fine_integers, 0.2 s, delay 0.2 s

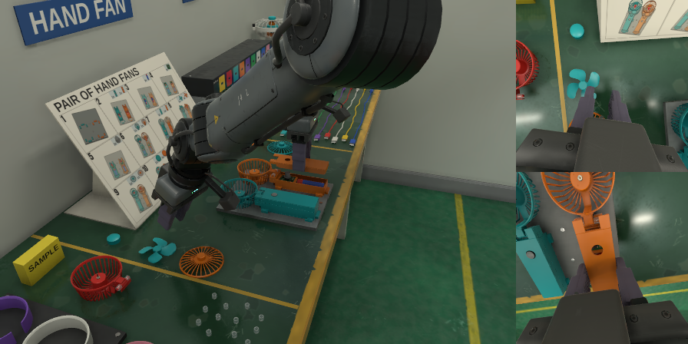R 114 -69 77, 0 0 -100, 0 -100 0, 40. L 300 209 69, 43 -12 -89, -28 -96 0, 24. Base. Camera -68 736 524, 29 -81 -50, -94 -33 -2
11378,-6934,7730,31416,-64,59,4004,29972,20922,6944,29671,-4192,7093,2404,0,0,0

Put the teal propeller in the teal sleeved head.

11396,-6652,7330,31415,-201,59,3075,33069,23761,6857,29258,-4540,7855,2404,-12,13,0
